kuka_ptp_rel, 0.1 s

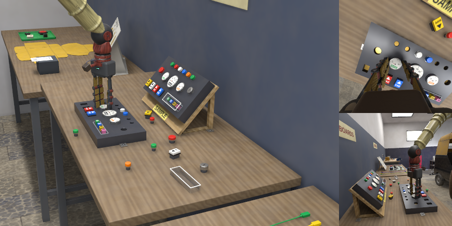R joints 2 31 29 78 0 42 -11, 672 -20 921, 0 0 -100, 15 -99 0, 44. Torso joints 279. Camera -248 -1361 1545, 64 67 -38, 73 -68 2

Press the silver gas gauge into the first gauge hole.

GRIP(54.6)
